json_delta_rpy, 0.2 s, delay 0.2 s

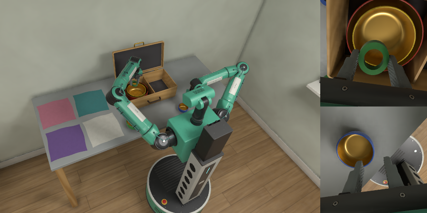R 330 -190 906, 1 1 -100, -70 -71 -1, 35. L 642 151 985, 0 0 -100, 1 -100 0, 50. Base. Camera -589 790 2293, 53 -40 -75, -50 -86 11

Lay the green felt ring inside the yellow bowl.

{"left": {"position": {"x": 1.1, "y": -3.6, "z": -21.6}, "grip": 0.44}}
